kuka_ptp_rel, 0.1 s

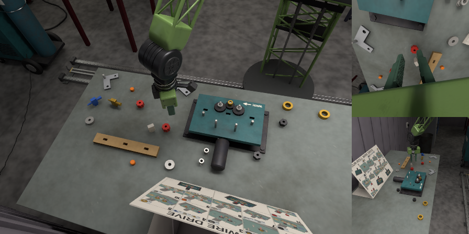R joints 13 55 87 0 38 -146, 946 -198 970, -1 0 -100, 73 68 0, 30. Torso joints 816. Base. Camera 1285 132 1648, -40 -37 -84, -56 82 -10

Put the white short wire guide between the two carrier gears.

PTP_REL {A1 0.64, A2 1.45, A3 -3.05, A4 0.07, A5 1.41, A6 -3.82}
